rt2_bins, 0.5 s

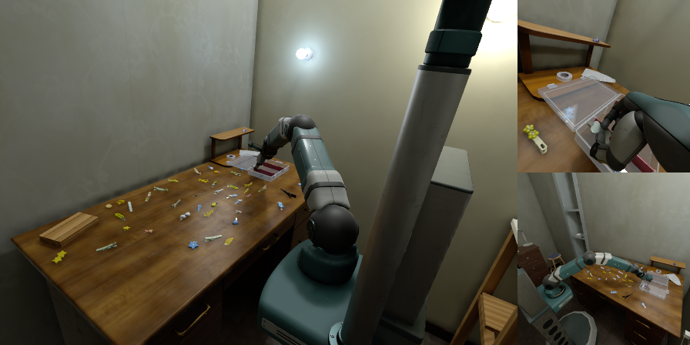R 614 -542 785, 36 10 -93, 30 -95 2, 3, tips 18 31 106, 19 54 108, 7 44 68. Base. Camera -67 573 1342, 47 -79 -41, -84 -54 8

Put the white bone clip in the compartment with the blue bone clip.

0 128 128 125 128 128 128 253 128 128 128 128 129 128 128 128 128 128 128 128
